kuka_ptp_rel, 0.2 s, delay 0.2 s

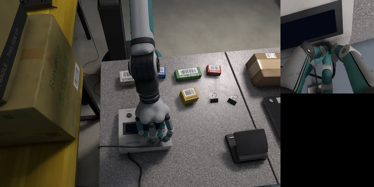R joints 92 72 43 14 33 -36, 59 -869 83, 11 -55 -83, 38 -75 54, 13, tips 0 -8 144, 10 0 147, 18 20 149, -5 6 149, -13 -4 145. Torso joints 756. Camera 0 -1020 683, 3 47 -88, 100 -9 -1

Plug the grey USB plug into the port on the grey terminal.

PTP_REL {A1 -0.96, A2 -0.67, A3 1.26, A4 -5.88, A5 -1.15, A6 3.92}
GRIP(0.4)
